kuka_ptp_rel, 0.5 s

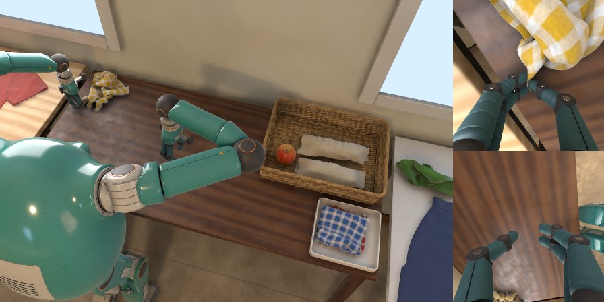R joints 75 80 -60 135 91 -87 -94, 333 -237 939, 0 0 -100, -97 25 0, 32, tips 0 -26 146, 12 24 146, -12 24 147. L joints 89 56 -104 70 -76 58 -88, 551 315 778, 0 0 -100, -45 -89 0, 0, tips 0 9 146, 12 -6 147, -12 -4 148. Torso joints 469. Base. Camera -381 -610 2050, 56 15 -81, 28 -96 2

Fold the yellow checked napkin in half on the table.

R: GRIP(33.0)
L: PTP_REL {A1 6.36, A2 3.84, A3 1.51, A4 5.62, A5 0.59, A6 6.09, A7 2.99}
